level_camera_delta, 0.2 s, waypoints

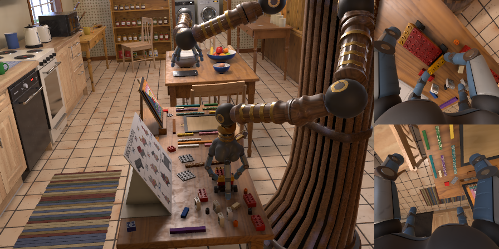R -18 523 2236, 0 100 0, -83 0 -56, 195, tips 0 -110 179, 109 0 179, 0 109 179, -109 0 179. L 123 754 1232, 1 99 14, 100 0 -3, 57, tips 0 38 178, 115 0 177, 0 -39 178, -115 0 177. Base. Camera 1598, -2 39 92, 100 4 0

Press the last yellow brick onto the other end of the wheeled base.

R500500500500498500500t500500500i500500500m500500500r500500500 L500514500500500500486t500482492i500500500m500527487r500500500 B500500500
